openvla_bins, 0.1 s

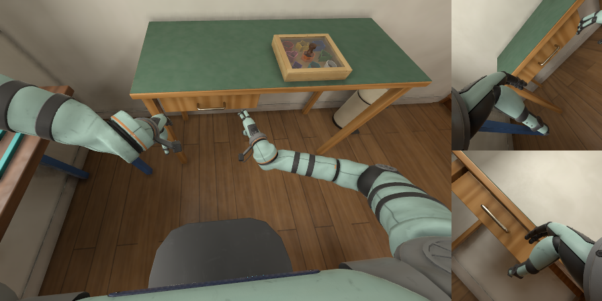R 68 -114 653, -22 -28 93, -20 -93 -32, 65, tips 13 1 105, 18 78 106, 3 78 106. L -176 -42 475, -2 40 92, 8 91 -40, 81, tips 13 11 103, 18 -88 105, 4 -89 105. Base. Head -5 50. Camera 1255, 2 -45 -89

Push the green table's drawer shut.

131 133 119 121 130 126 255 128 128 128 128 129 127 128 128 128 128 128 128 128 128 128 255 128 128 128 128 128 128 128 128 128 128 128 128 128 128
